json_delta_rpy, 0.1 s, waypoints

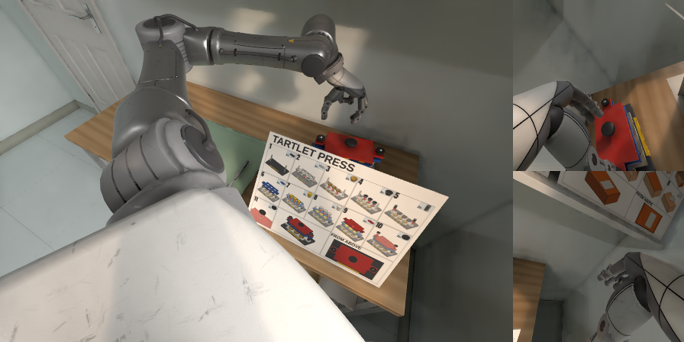R 572 -41 543, 0 0 -100, 100 0 0, 104, tips 9 -10 133, 25 112 135, 7 113 135, -11 113 131. L 575 363 246, 1 1 -100, -80 60 -1, 69, tips 12 -9 134, 26 -93 136, 6 -94 135, -11 -43 71. Base. Head 58 53. Camera 94 65 653, 32 51 -80, 84 -54 0

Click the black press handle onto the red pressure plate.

{"right": {"position": {"x": 0.9, "y": -0.1, "z": -0.4}, "ring": {"ring_x": 0.0, "ring_y": -0.1, "ring_z": 0.0}}, "left": {"position": {"x": -2.2, "y": 0.5, "z": 0.5}, "rotation": {"roll": -0.6, "pitch": 0.8, "yaw": -0.1}, "grip": 0.71, "thumb": {"thumb_x": -0.4, "thumb_y": 2.5, "thumb_z": -0.1}, "index": {"index_x": -0.4, "index_y": -2.5, "index_z": -0.1}, "middle": {"middle_x": 0.0, "middle_y": -2.0, "middle_z": 0.0}, "ring": {"ring_x": 0.0, "ring_y": 0.0, "ring_z": 0.1}}, "base": {"forward": -0.2, "left": -0.1, "turn_left": 0.0}, "head": {"pan": -0.2, "tilt": -0.1}}
